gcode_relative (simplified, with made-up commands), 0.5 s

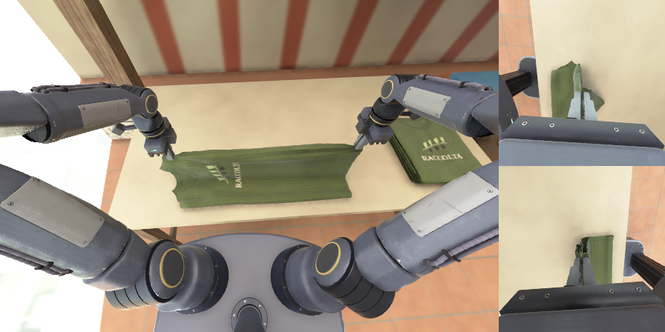R 456 -369 189, 1 0 -100, -100 -8 -1, 5. L 408 263 189, 0 0 -100, 100 7 0, 4. Base. Camera 41 0 731, 52 0 -86, 1 -100 0

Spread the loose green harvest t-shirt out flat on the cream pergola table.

T1 G91 G1 X-49.3 Y-3.9 Z38.7 A0.0 B0.0 C0.0 S4.2
T2 G91 G1 X-49.2 Y-3.4 Z38.4 A0.0 B0.0 C0.0 S5.6
